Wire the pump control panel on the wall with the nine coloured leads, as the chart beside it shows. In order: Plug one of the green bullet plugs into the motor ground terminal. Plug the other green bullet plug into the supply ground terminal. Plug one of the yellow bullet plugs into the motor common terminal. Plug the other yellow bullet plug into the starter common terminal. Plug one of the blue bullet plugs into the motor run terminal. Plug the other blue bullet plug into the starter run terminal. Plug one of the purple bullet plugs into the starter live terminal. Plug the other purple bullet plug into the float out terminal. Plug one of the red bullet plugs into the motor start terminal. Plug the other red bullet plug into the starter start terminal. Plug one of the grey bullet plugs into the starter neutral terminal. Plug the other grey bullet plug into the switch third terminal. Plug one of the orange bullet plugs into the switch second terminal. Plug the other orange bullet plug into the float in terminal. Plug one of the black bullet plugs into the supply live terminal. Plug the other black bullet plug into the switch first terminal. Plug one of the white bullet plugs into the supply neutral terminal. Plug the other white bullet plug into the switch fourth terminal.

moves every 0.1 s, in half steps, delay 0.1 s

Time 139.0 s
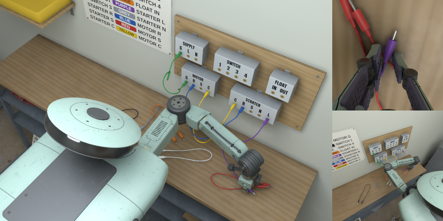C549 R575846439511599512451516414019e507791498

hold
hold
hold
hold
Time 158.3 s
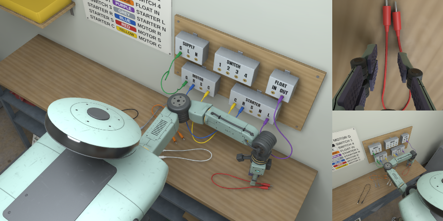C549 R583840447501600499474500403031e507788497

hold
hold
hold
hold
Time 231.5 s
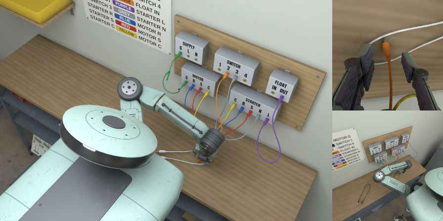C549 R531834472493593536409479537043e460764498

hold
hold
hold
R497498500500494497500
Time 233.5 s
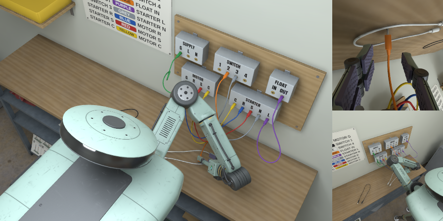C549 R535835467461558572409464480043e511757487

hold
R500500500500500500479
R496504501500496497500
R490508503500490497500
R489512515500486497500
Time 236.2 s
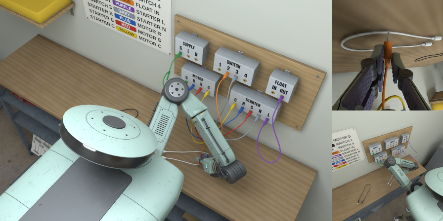C549 R529835464461570560408477468011e499755491

R493444438476464462500e426470508
R498438442478456461500e424468503
R503436448481454461500e429478502
R510430453485448460500e444502511
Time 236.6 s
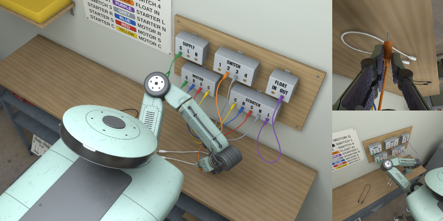C549 R528822452471588537417496444011e483749492

R513426460492446460500e454500505
R516424466493442461500e453488497
R517424467492442460500e463500502
R521422469489440459500e466498500
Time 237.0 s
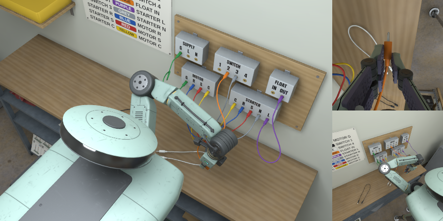C549 R531805444488597523448513416011e473749492

R524422472491440461500e465482490
R529418478492440462500e481486493
R534414484493438461500e483482489
R536412490491438461500e488482489
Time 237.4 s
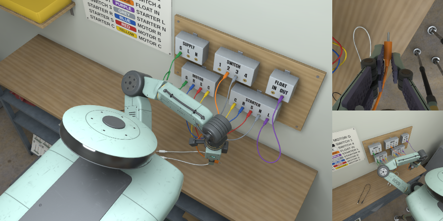C549 R537787439508598516495517401011e468745490

R538412492489440459500e491484489
R540410495486438459500e500490494
R545410501482440460500e503490495
R556408513479440463500e498482488
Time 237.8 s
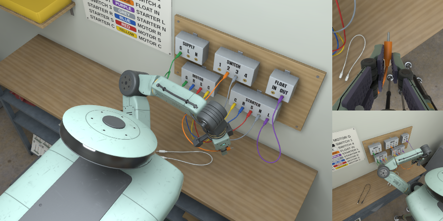C549 R545768438529594515542501409011e467742488

R562406524474442467500e513490494
R565412534474446469500e526496499
R571418544474450472500e539504503
R573440556480460480500e538502502
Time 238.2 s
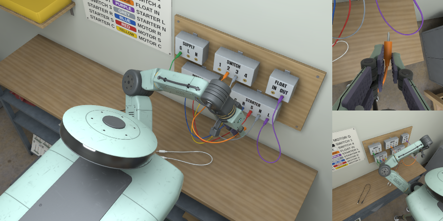C549 R559749445544589512571473435011e472740487

R574464566487472488500
R570488571493484495500
R563506575499490498500e546528514
R552520568504494502500e544532515
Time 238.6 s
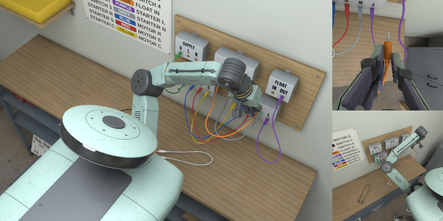C549 R574745459546588513579466449011e481743488

R544526562507498505500e529518507
R535522551508498506500
R528516542506498508500
R519512529505498506500
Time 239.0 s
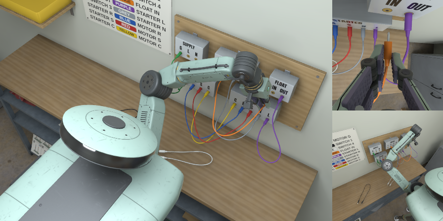C549 R582749470542589517581472449011e487745489

R511506519
R505502509503500500500
hold
hold
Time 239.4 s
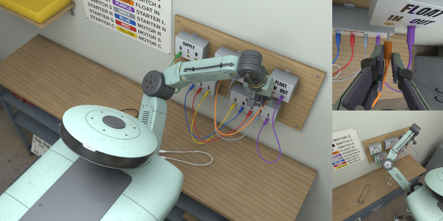C549 R583750473541589519582474449011e488745489

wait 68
R501500502
R504500505
R506500508
R506500510
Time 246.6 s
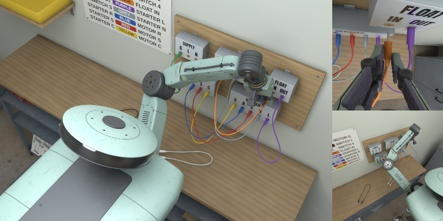C549 R584750474541589519582474449011e488745489

R506500510502500499500
R506500510
R508500509
R506500508
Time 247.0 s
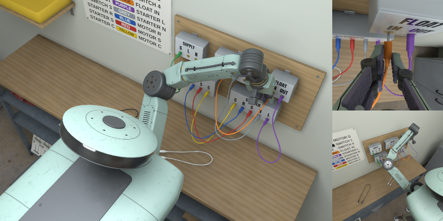C549 R585750476541589519582474448011e489746489

R508500509
R509500514
R509500514
R509500514
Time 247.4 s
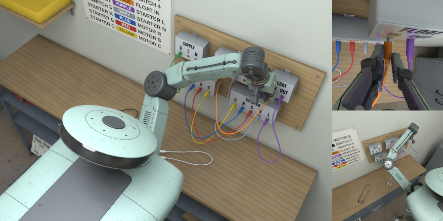C549 R586750477540590519582474448011e490746489

R510500515
R511500517
R511502517
R511502517
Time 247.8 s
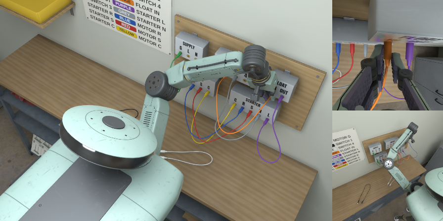C549 R587750478540590518582474448011e491746488

hold
R509502514
R508502509
R505502506
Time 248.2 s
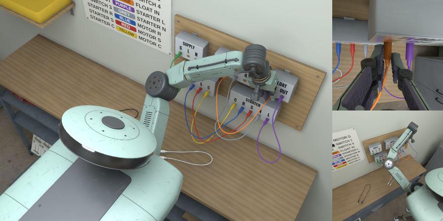C549 R587750478540590518582474448011e491746488

hold
hold
R503502503
R500502500
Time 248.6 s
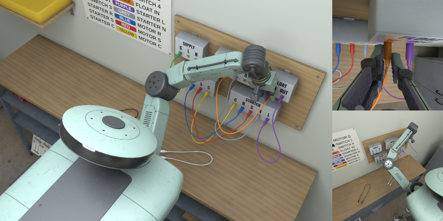C549 R587750478541590519582474448011e490746489

R499500498e493494498
R499500498500500500510
R499500498500500500509
hold
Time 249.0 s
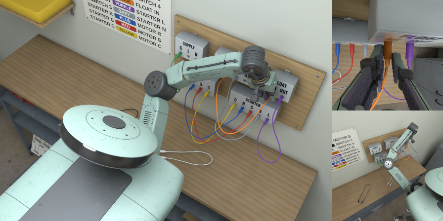C549 R587750478541589519581474448018e489746489

hold
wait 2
R496494495
R491486492
R483476486499500498500
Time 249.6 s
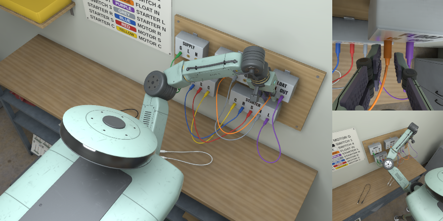C549 R586749477541589519581473448020e489745488

R475470477496500495500
R464470457495502497500
R457476440492502496500e476492499
R449486420485504494500e471500506
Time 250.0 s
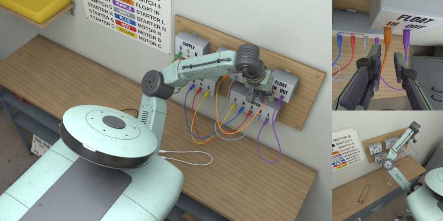C549 R580743470544589516580470448020e485743488

R441492406478506492500e469512513
R443496404474508491500e474520516
R448498410475506492500
R459500430479506494500
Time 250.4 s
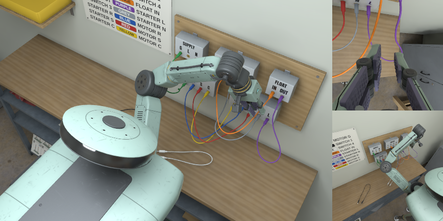C549 R568742451550587501576457451020e479746491

R474500454486504496500
R488500476492502499500
R496500493
hold
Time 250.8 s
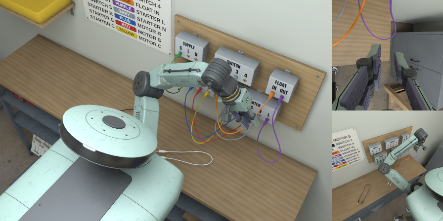C549 R563741442552585493574451453020e479748492

hold
hold
hold
B500504500
B500510500
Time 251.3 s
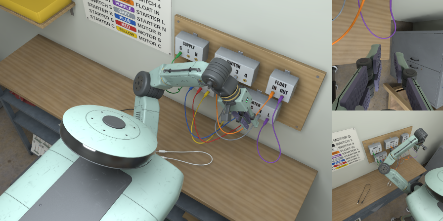C549 R563742443552585493574451453020e478748492

B500517500
B500523500
B500529500
B500533500
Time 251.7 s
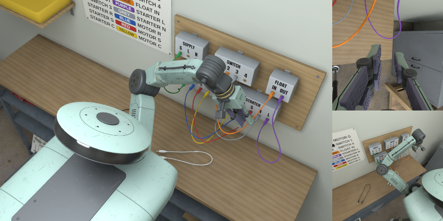C549 R557742447552585493574451453020e471748497

B500536500
B500539500
B500541500
B500540500
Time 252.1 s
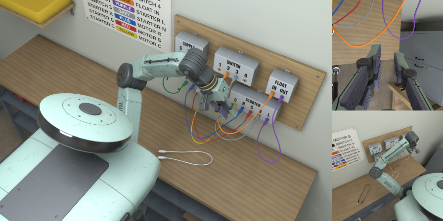C549 R543742456552585493574451453020e457748507

B500540500
B500537500
B500533500
B499529500
